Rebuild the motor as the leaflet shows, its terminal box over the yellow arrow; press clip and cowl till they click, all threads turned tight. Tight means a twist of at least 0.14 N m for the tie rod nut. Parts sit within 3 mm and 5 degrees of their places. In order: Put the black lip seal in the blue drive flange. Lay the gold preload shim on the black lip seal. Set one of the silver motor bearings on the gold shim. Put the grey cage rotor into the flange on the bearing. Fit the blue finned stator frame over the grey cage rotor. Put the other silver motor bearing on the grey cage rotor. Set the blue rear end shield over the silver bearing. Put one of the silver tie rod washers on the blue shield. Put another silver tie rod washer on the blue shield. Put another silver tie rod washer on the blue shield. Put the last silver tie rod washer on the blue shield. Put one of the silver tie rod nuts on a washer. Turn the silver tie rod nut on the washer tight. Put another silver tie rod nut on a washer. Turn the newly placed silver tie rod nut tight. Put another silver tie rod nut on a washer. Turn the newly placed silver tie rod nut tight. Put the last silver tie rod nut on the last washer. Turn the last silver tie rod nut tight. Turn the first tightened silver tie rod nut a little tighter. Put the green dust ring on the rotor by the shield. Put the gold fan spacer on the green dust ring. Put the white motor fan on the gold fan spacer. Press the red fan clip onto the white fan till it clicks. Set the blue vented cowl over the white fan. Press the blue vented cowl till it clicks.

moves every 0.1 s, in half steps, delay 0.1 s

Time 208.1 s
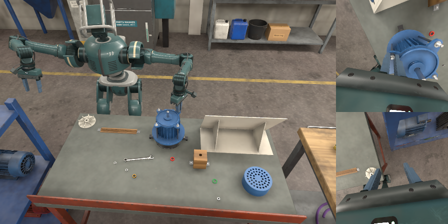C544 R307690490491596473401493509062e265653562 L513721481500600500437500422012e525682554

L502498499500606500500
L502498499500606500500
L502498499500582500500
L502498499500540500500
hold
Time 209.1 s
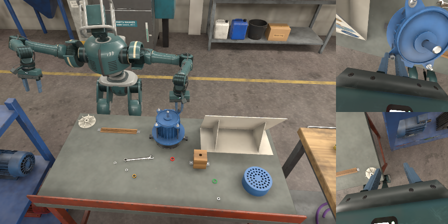C544 R308690490491596473401493509062e265653562 L513721481501600500400501499019e525682553

hold
L500498500
L500496500500492500500
L500498500500456500500
L500500500498416499500
L500500500498398499500
L500500500500394500500
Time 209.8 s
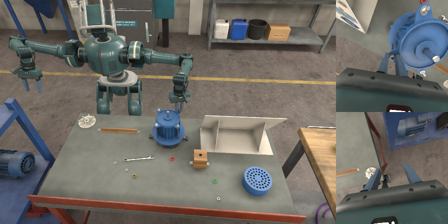C544 R308690490491596473401493509062e265653562 L513720481501600500406501467019e525682553

L500500500500396500500
L500500500500394500500
L500500500500394500500
L500500500500394500500
L500500500500394500500
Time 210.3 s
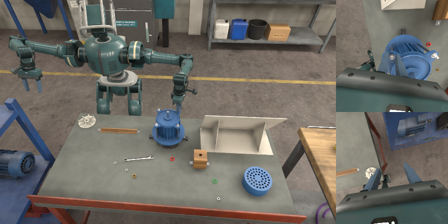C544 R308690490491596473401493509062e265653562 L513720481501600500468500405019e525683553

L500500500498394499500
L500500500498394499500
L500500500500394500500
L500500500500394500500
L500500500500394500500
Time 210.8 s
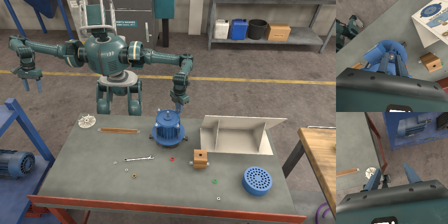C544 R308690490491596473401493509062e265653562 L513720481501600500571499429019e525683553

L500500500500394500500
L500500500500396500500
L500500500500394500500
L500500500500394500500
L500500500500394500500
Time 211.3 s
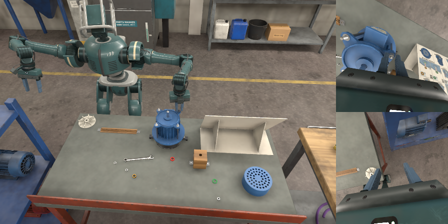C544 R308690490491596473401493509062e265653562 L513720481501600500598499522019e525683553

L500500500498394499500e503494503
L500500500498394499500
L500498500500394500500
L498500499500396500500
L498500499498394499500
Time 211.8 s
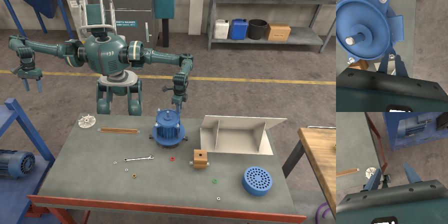C544 R308690490491596473401493509062e265653562 L513720481501600500534500594019e525683553

L500500500498394499500
L502500501500402500497
L500504500500438500500
hold
L499502502
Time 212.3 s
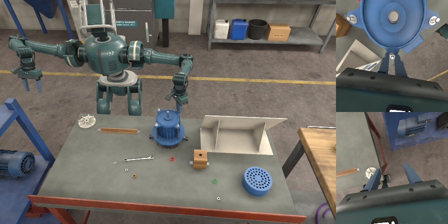C544 R308690490491596473401493509062e265653562 L513721481501600500450501587016e525683553

hold
L500502500500500500484
hold
hold
hold
